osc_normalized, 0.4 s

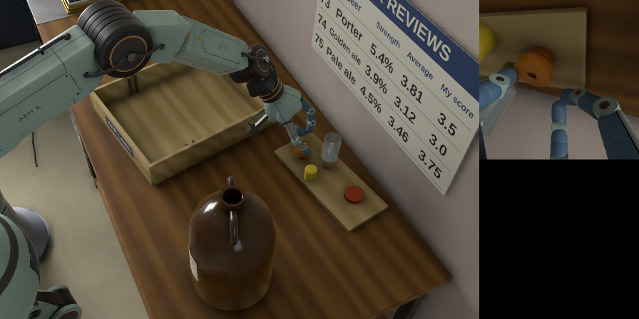R 743 -60 54, 47 -32 -82, 58 81 1, 37, tips 0 -60 146, 8 5 147, -8 5 147. Base. Camera 74 -729 1042, 38 53 -76, 83 -56 2

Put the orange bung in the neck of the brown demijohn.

[-0.013, -0.028, -0.061, 0.000, 0.000, 0.000, 0.48, 0.000, 0.000, 0.000, 0.000, 0.000, 0.000, 0.000, 0.000, 0.000, 0.000, 0.000, 0.000]
